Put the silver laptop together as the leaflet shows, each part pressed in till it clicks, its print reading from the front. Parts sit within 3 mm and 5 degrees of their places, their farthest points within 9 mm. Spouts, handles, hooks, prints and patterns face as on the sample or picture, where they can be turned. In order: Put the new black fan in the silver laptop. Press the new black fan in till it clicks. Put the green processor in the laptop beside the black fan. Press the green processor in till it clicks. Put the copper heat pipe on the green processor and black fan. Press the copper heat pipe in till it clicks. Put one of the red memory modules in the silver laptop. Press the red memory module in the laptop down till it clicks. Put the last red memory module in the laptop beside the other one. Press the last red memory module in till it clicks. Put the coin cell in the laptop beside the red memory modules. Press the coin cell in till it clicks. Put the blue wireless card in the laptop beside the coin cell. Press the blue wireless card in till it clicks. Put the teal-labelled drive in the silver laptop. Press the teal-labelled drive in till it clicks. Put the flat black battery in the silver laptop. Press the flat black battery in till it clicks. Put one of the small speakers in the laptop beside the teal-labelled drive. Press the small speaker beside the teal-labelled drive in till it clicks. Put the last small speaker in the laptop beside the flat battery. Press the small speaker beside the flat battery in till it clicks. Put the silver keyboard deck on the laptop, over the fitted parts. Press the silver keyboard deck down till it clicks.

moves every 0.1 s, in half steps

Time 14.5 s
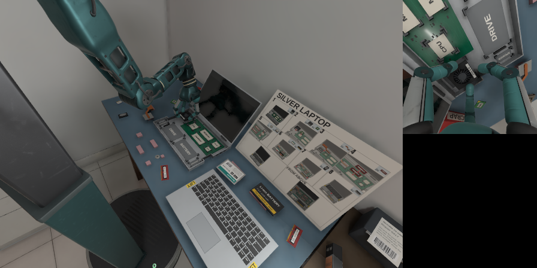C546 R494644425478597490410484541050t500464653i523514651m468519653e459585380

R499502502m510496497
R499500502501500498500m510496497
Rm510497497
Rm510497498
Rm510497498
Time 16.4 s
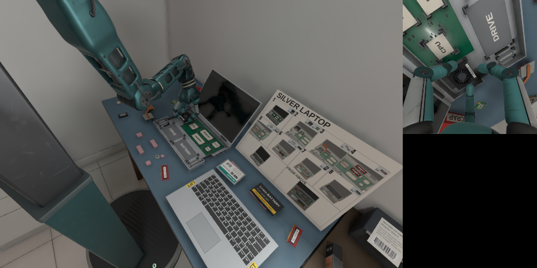C546 R494645425479597492410484541051t500463653i523514651m467519653e459586379

Rt500498499i502501500m498501499
Rt500498499i503502500
Rt500495500i507504501m496502500
Rt500497500i509505501m498501500
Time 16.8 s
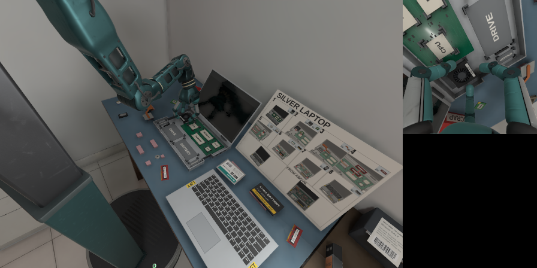C546 R494645425479597492410484541057t500460652i526515651m465520652e459586379

Ri509505501
hold
hold
R500492500i502501501
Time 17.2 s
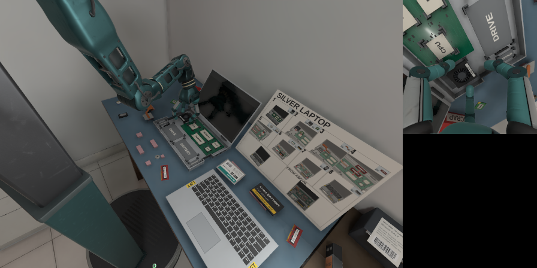C546 R494645425479597492410484541066t500458652i535520652m464521652e459586379

R500486500
hold
hold
hold
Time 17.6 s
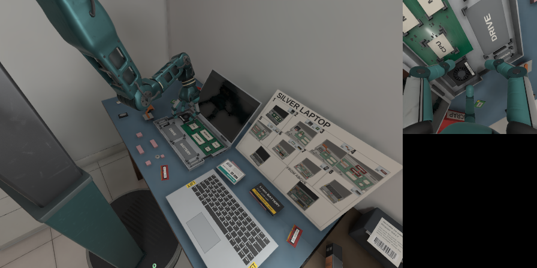C546 R494643425479597492410484541067t500458652i536521653m464521652e459586379

R500498503497500500500t500505500i495497500m505497500
R502496504494502501500t500511500i490494500m510494500
R504496505493502500500t500512500i489494500m510494500
R505500506t500512500i489494500m510494500
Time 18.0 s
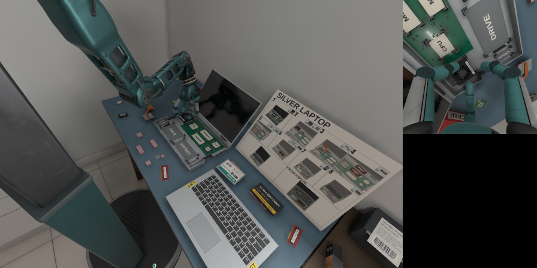C546 R494643426479597489411485542046t500469652i527516653m472516652e460585381

R505506504494500501500t500501500i498499500m502499500
R503508502493500500500t500501500i498499500m502499500
R503508502t500503500i497498500m503498500
R500510503t500502499i497499499m502499499
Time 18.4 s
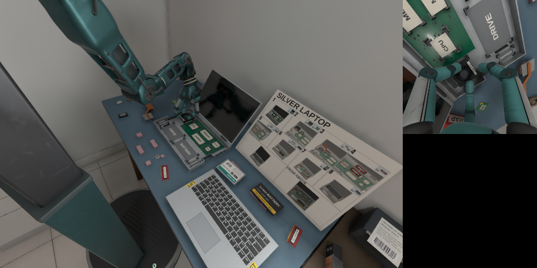C546 R495644426479597485410487543037t500473652i523513653m476514652e461584384

R500514500
R498516499t500499500i499500500m501500500
R498520499t500501501i499499500
R498522499
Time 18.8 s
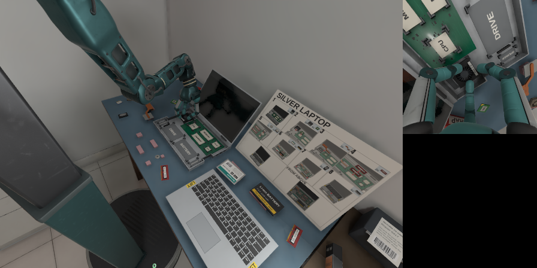C546 R495646426480597486410488543034t500475651i522512652m477513651e461583384

R498524499
Rm500500501
R496526499
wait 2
R497514500t500498501
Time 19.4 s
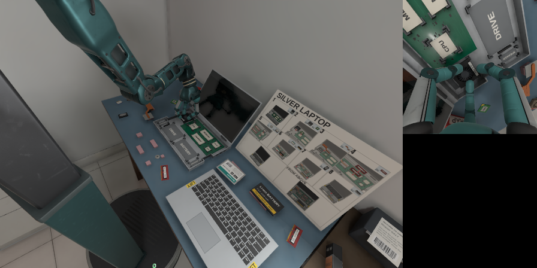C546 R495646426481597486410488543033t500475651i521512652m478513651e461584384

R497502500t500497501i502501500m498501501
R497488500t500495501i504503500m496502501
R497474500t500495501i505503500
R498468499
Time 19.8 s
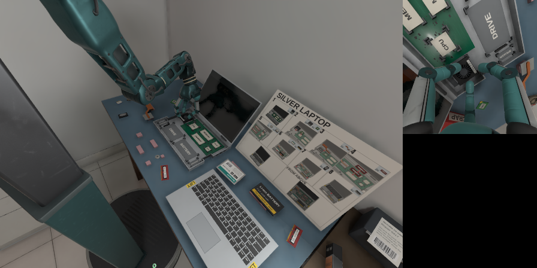C546 R495642427479597485410487543041t500471652i525514652m475514652e461584384

R500472497
R501482498
R502492501
hold
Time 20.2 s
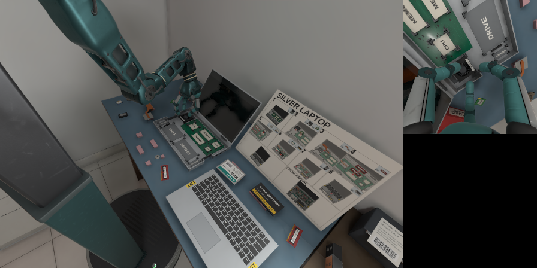C546 R495639426479597485411487543043t500470652i526515652m474515652e461584384

hold
hold
Rt500499500
Rt500492503i507504503m493504503
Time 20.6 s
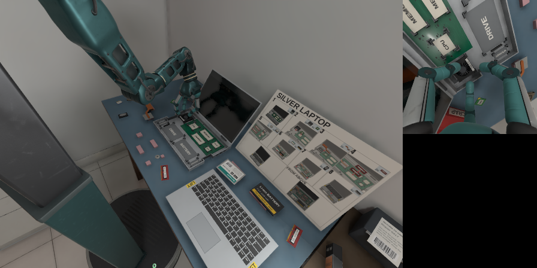C546 R495639426479597485410487543043t500470652i526515652m474515652e461584384

Rt500479504i522513505m478513505
Rt500461503i535520503m465520503
Rt500454498i538522498m462522498
Rt500469496i528516495m471517495
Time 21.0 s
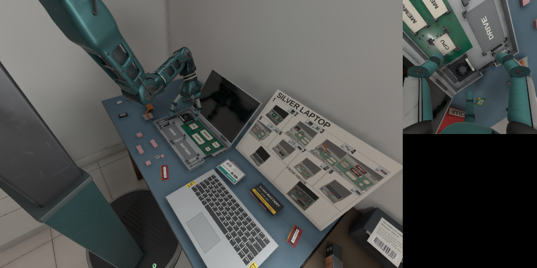C546 R495639426479597485411487543129t500426656i562536656m438536656e461584384

Rt500482496i516509496
Rt500493498
hold
hold
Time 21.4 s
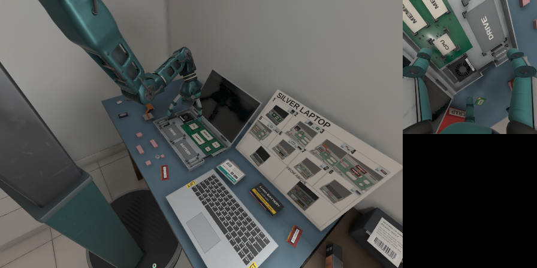C546 R495639426479597485410487543148t500415652i573542653m427542652e461584384

Rt500507500i498499500m502499500
Rt500514500i493496500m507496500
Ri490494500m510494500
Rt500509500i491495500m510494500
Rt500506500i491495500m510494500
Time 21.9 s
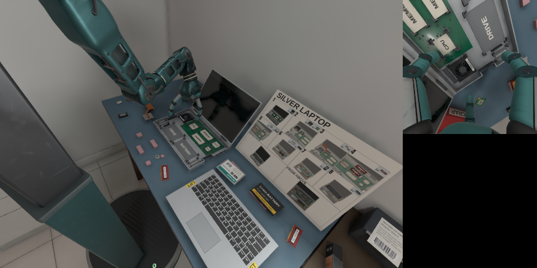C546 R495639426479597485410487543128t500429653i563537653m437536653e461584384

Rt500505500i491495500m510494500
Rt500504500i491495500m510494500
Rt500505500i491495500m510494500
Rt500507500i491495500m510494500
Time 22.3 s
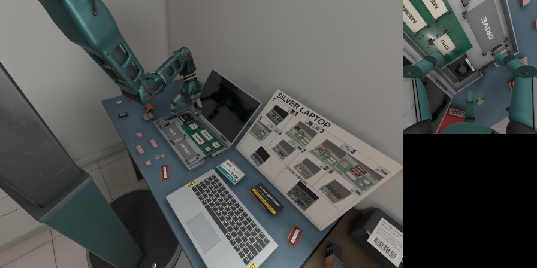C546 R495639426479597485410487543108t500435653i553531653m449530653e461584384

Rt500508500i491495500m510494500
Rt500508500i491495500m510494500
Rt500508500i490495500m510494495
Rt500508499i490494495m510494490
